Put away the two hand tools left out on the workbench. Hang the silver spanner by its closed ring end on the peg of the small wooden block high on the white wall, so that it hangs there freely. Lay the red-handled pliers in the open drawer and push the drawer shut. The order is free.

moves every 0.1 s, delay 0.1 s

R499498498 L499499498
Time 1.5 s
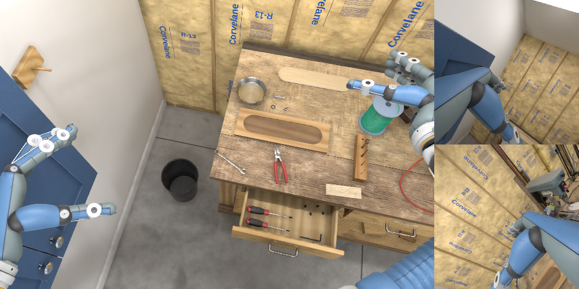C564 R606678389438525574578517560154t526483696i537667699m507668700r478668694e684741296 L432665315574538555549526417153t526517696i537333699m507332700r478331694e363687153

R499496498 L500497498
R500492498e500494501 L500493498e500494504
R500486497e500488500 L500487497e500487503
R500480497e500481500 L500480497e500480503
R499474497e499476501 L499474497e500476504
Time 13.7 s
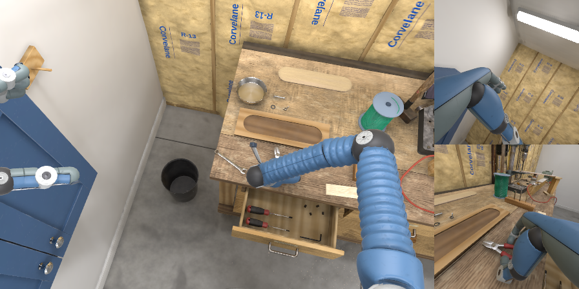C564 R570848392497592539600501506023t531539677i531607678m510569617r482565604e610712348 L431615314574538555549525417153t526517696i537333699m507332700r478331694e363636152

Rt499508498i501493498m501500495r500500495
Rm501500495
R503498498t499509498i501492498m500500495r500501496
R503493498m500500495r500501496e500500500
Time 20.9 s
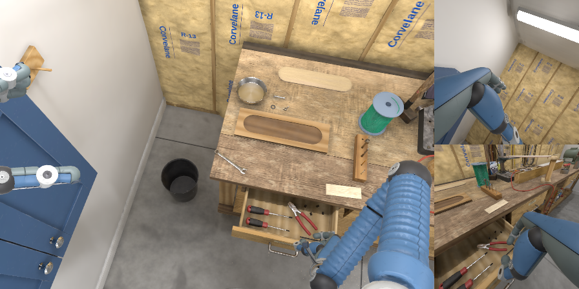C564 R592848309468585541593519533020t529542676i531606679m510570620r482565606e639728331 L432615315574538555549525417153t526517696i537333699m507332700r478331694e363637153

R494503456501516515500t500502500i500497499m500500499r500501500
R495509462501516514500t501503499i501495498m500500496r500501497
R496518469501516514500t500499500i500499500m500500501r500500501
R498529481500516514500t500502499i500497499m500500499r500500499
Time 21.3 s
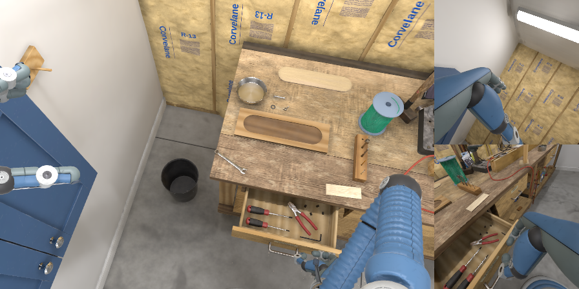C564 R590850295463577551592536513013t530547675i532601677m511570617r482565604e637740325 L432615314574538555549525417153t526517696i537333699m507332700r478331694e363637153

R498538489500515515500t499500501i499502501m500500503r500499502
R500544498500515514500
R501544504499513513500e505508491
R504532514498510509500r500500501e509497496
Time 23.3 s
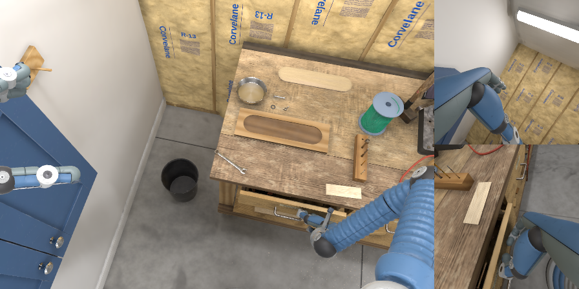C564 R601871344461568563581558488014t529547676i531603679m511570619r482564607e651723324 L432615315574538555549525417153t526517696i537333699m507332700r478331694e363636153

R504498518
R504499515
R503499514
hold
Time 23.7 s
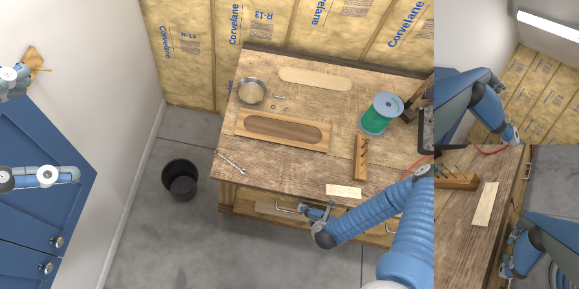C564 R602871350461568563581558488014t529547676i531603679m511570619r482564607e652721325 L432615315574538555549525417153t526517696i537333699m507332700r478331694e363636153

R501498506
hold
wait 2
R499493492
R496485482i500501500
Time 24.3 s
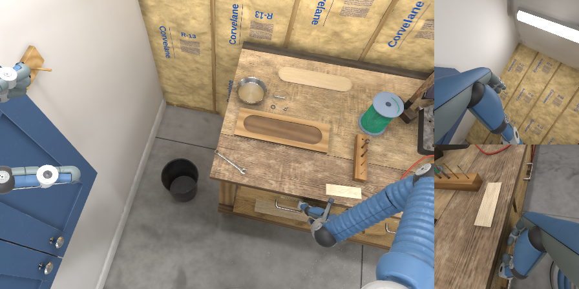C564 R603871351461567563581558488014t529547676i531604679m511570619r482564607e652720325 L432615315574538555549525417153t526517696i537333699m507332700r478331694e363637153

R491471469501498498500
R485459466502496497500i500499499
R479449475502492495500i500499499
R476444490503490493500e508484499
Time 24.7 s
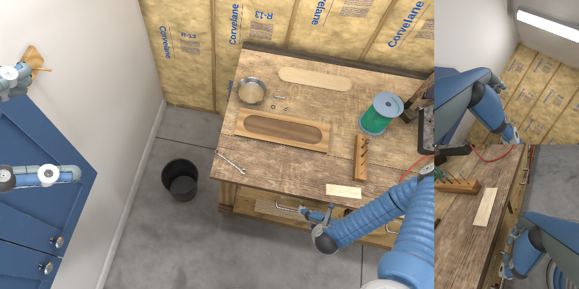C564 R600863343461568562582556490015t529547676i531605679m511570619r482564607e655718324 L432615315574538555549525417153t526517696i537333699m507332700r478331694e363637152

R473441502504487491500i500499500e506483501
R472442509504486490500e503485502
R466447515505485489500
R461455520505484489500
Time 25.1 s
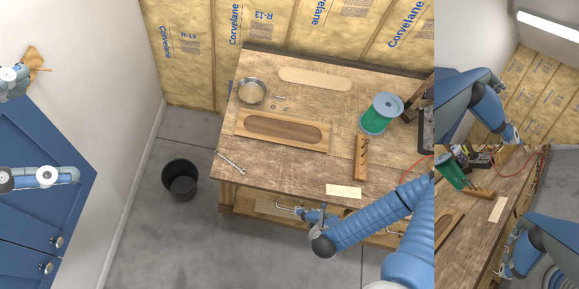C564 R591842341460572557588547504014t529547676i531604679m511570619r482564607e658711324 L432615315574538555549525417153t526517696i537333699m507332700r478331694e363636153

R454467526505483488500
R450478531505482488500
R447489535505483488500
R446496536505483488500e450510529
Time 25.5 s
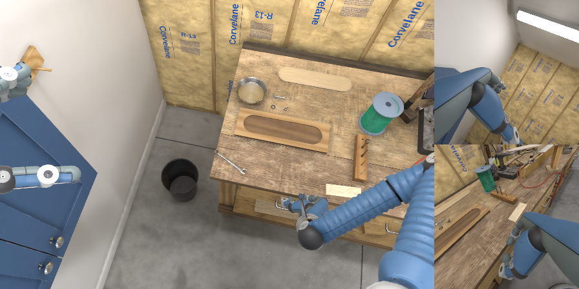C564 R576830350460576551591532524014t529547676i531604679m511570619r482564607e650709330 L432615315574538555549525417153t526517696i537333699m507332700r478331694e363636153

R446499537505484488500
R447500536505484488500
R447499536504484488500
R447500536503483488500
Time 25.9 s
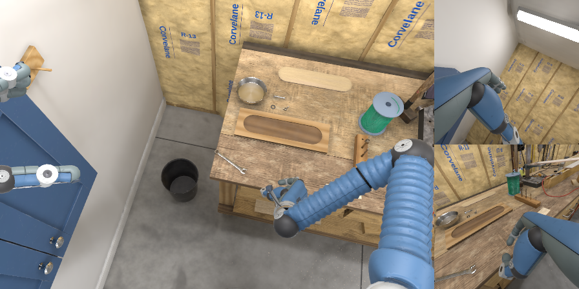C564 R557830364462580546588516545014t529547676i531604679m511570619r482564607e632711340 L432615315574538555549525417153t526517696i537333699m507332700r478331694e363636152

R446499537503483488500e452499517
R447499537503483488500
R448499536504484489500
R451499533503485490500
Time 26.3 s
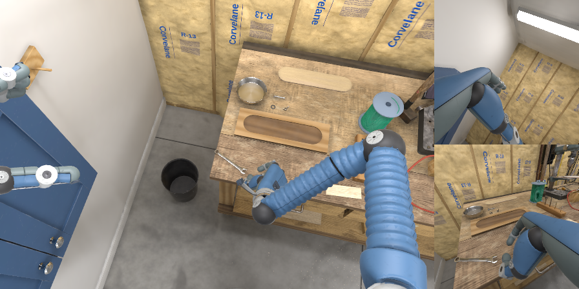C564 R537831377465584541578501563014t529547676i531604679m511570619r482564607e615711347 L431615315574538555549525417153t526517696i537333699m507332700r478331694e363636152

R460499527503487491500
R469497521502490493500
R482498512502494496500
R490497506501497498500
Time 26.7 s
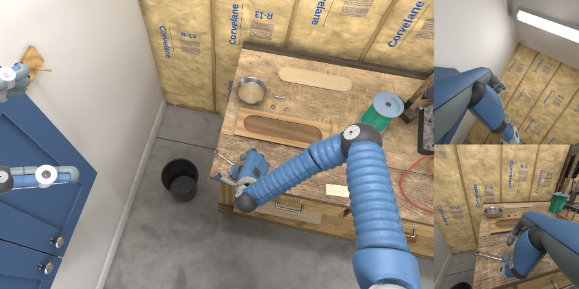C564 R522831388469587538565490575014t529547676i531604679m511570619r482564607e600708351 L431615315574538555549525417153t526517696i537333699m507332700r478331694e363636152

hold
hold
hold
hold
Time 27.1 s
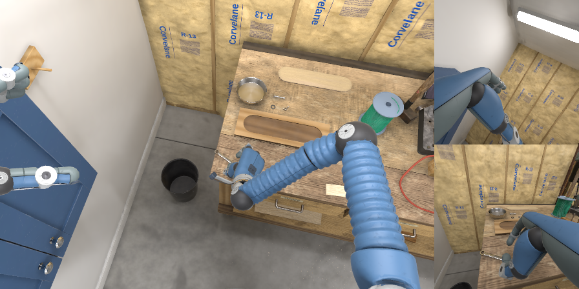C564 R519831390470588538563488577014t529547676i531604679m511570619r482564607e598708351 L431614314574538555549525417153t526517696i537333699m507332700r478331694e363636152

hold
R501499499
hold
R501499499
R501499500
hold
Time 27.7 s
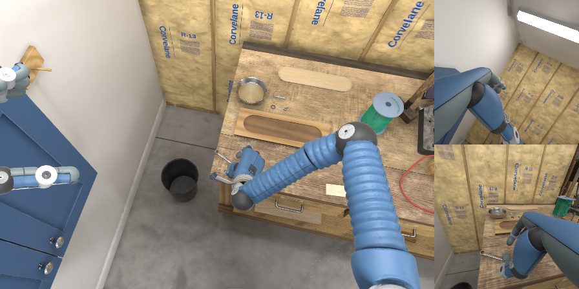C564 R519831390470588538563488577014t529547676i531604679m511570619r482564607e598708351 L431615315574538555549525417153t526517696i537333699m507332700r478331694e363636152

R501499499
hold
hold
R499504503497500499500
R497510508493500497500e495502500
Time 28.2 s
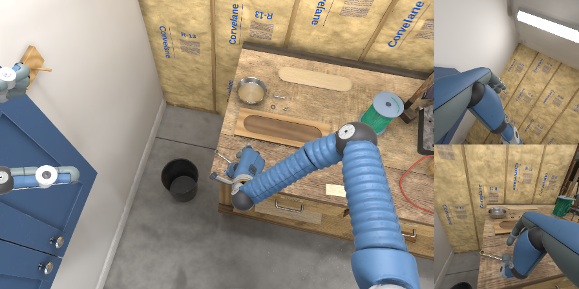C564 R519832390470588538563488577014t529547676i531604679m511570619r482564607e598708351 L431615315574538555549525417153t526517696i537333699m507332700r478331694e363636152

R494518513489500495500e489501501
R494522515486500494500
R493522514486499494500
R494520512489499495500
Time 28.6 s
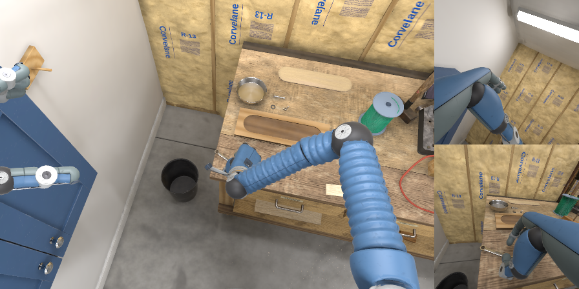C564 R517840394476594525563496578014t529547676i531604679m511570619r482564607e595708351 L431615315574538555549525417153t526517696i537333699m507332700r478331694e363637152

R497517507493499497500
R500515502497500498500
R501513499
R502511498
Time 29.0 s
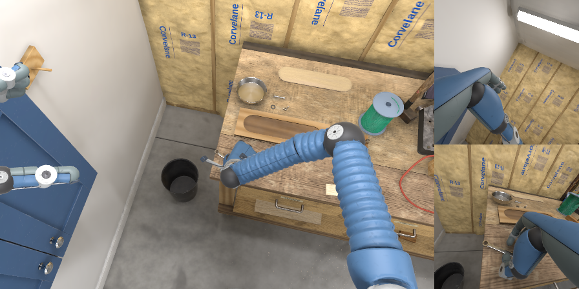C564 R516847397479597516562501578014t529547676i531604679m511570619r482564607e590709351 L431615315574538555549525417153t526517696i537333699m507332700r478331694e363637152

R501507499
hold
hold
Rt500504500i500496500
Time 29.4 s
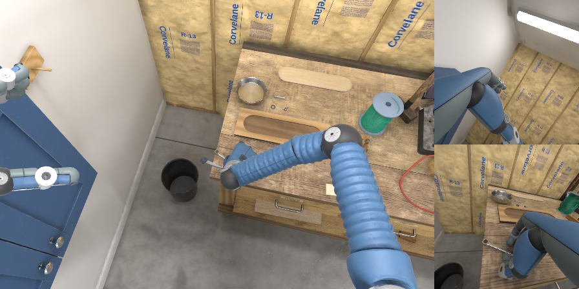C564 R516849397480597516562500578014t529547676i531603678m511570619r482564607e589711351 L431614314574538555549526417153t526517696i537333699m507332700r478331694e363637152

hold
Ri500496501
Rt500502501i500496501
Ri500496501
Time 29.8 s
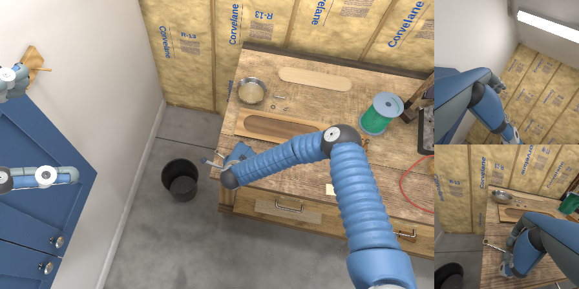C564 R516849397480597516562500578008t529551675i532599678m511570619r482564607e589711351 L431615315574538555549525417153t526517696i537333699m507332700r478331694e363637152

Rt500502501i500496501
Rt500503501i500496501
Ri500495500
Rt500503500i501495500
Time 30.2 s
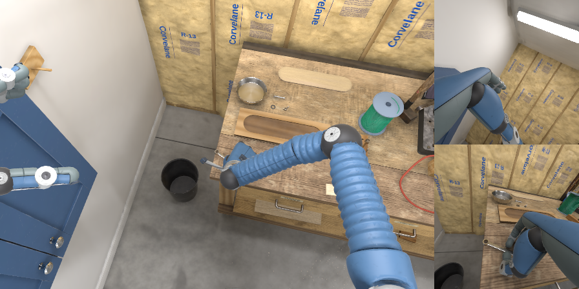C564 R516849397480596516562500578003t530553676i532594679m511570619r482564607e589711351 L431614314574538555549525417153t526517696i537333699m507332700r478331694e363637152

Rt500503500i501495500
Rt500503500i501496500
Rt500503501i500496501
Rt500503501i500496501
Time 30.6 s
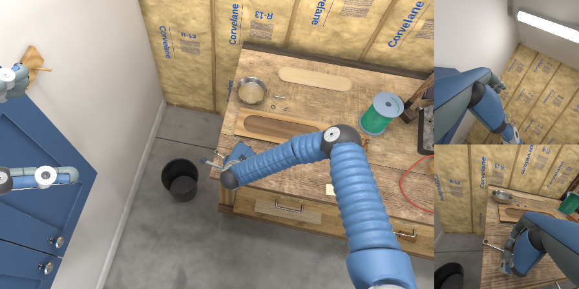C564 R516849397480597516562500578000t530556675i534589678m511570619r482564607e589711351 L431615314574538555549525417153t526517696i537333699m507332700r478331694e363637152

Rt500499500i499500500
Rt500502499i500499498m500500498r500500497
Rm500499495r500500495
Rt500503500i501497499
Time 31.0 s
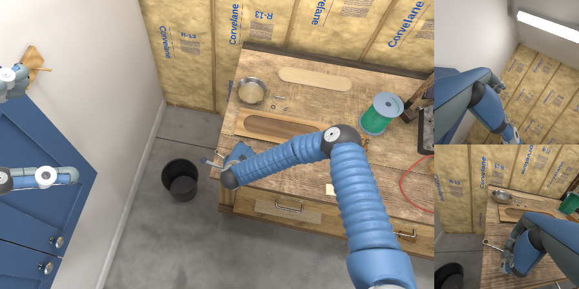C564 R516849397479597516562500578000t530557675i533588678m511570617r482565604e589711351 L431615314574538555549525417153t526517696i537333699m507332700r478331694e363637152

R502501498m500499495r500500495
Rm500500495r500501496
hold
Ri500497499m500501496r500502497
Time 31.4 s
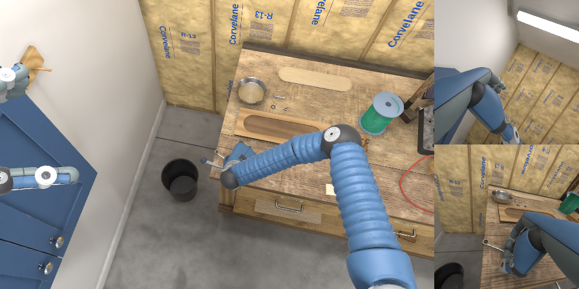C564 R516849397479596516562500578000t530557675i534588678m511569612r482565599e589711351 L431615314574538555549525417153t526517696i537333699m507332700r478331694e363637152

R502501498
hold
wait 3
R502497498
R502493498
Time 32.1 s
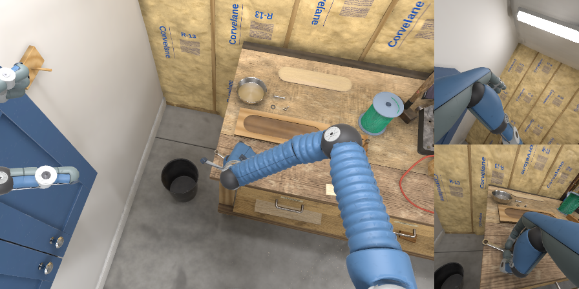C564 R516849397479596516562500578000t530557676i533587678m511570609r482567597e589711351 L431615314574538555549525417153t526517696i537333699m507332700r478331694e363637152

R501488499
R500481500t500504498i500497499m500501498r500500498
R501471499t500503499i500498500e508487502
R501462499e510482503
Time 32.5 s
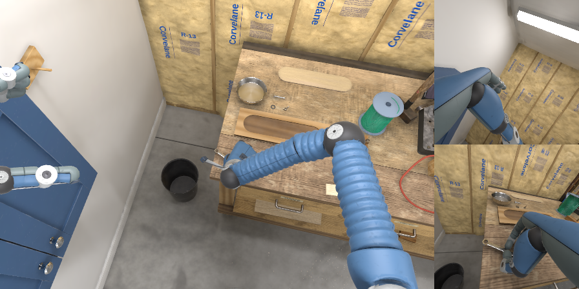C564 R516844397479596516562500578000t530557676i533587678m511571608r482567596e590708351 L431615315574538555549525417153t526517696i537333699m507332700r478331694e363637152

R501462499t500503499i500497499e511483502
R500469500t500504499i501496498m500500498r500501498e506484502
R501482499m500500497r500501497
Rt500505498i501495497m500500496r500501497
